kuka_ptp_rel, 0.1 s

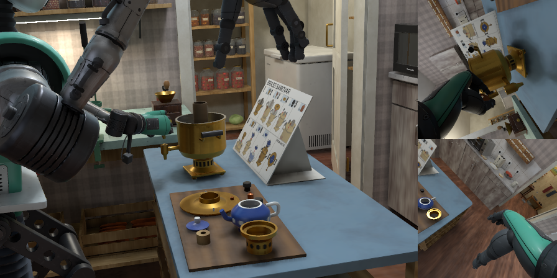R joints 0 82 57 106 89 -104 10, 366 -470 468, 1 0 -100, 100 1 1, 96, tips 15 -12 123, 21 106 124, 4 106 125, -13 107 122, -28 104 102. L joints 61 72 -89 127 -17 -82 30, 485 355 163, 40 85 -33, -91 42 -3, 5, tips 18 -33 125, 15 -61 126, 6 -45 62, -10 -43 56, -22 -42 51. Torso joints 263. Base. Camera -4 -1128 546, 39 88 -26, 91 -41 -5

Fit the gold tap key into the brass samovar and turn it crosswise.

L: GRIP(0.0)
